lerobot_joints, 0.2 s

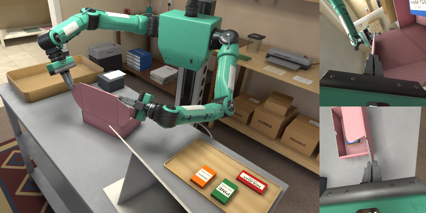R joints 103 32 -107 54 -51 79 -70, 769 -243 1001, 1 44 -90, 100 -4 0, 2. L joints 52 17 -34 68 125 -59 -20, 739 13 1011, 11 -99 11, 58 -3 -81, 2. Torso joints 562. Base. Camera 1412 531 1528, -75 -38 -55, -49 87 6
{"right_j1.pos": 102.7, "right_j2.pos": 31.7, "right_j3.pos": -107.2, "right_j4.pos": 53.8, "right_j5.pos": -50.6, "right_j6.pos": 78.8, "right_j7.pos": -70.3, "right_grip.pos": 2, "left_j1.pos": 51.9, "left_j2.pos": 16.6, "left_j3.pos": -34.3, "left_j4.pos": 67.7, "left_j5.pos": 125.4, "left_j6.pos": -59.0, "left_j7.pos": -19.6, "left_grip.pos": 2, "t1.pos": 562.0, "forward.pos": 0.0, "left.pos": 0.0, "turn_left.pos": 0.0}

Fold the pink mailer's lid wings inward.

{"right_j1.pos": 102.6, "right_j2.pos": 31.5, "right_j3.pos": -107.1, "right_j4.pos": 53.5, "right_j5.pos": -50.4, "right_j6.pos": 79.2, "right_j7.pos": -70.3, "right_grip.pos": 0, "left_j1.pos": 52.4, "left_j2.pos": 11.8, "left_j3.pos": -29.5, "left_j4.pos": 59.5, "left_j5.pos": 125.3, "left_j6.pos": -66.8, "left_j7.pos": -45.3, "left_grip.pos": 0, "t1.pos": 561.1, "forward.pos": 0.0, "left.pos": 0.0, "turn_left.pos": 0.0}
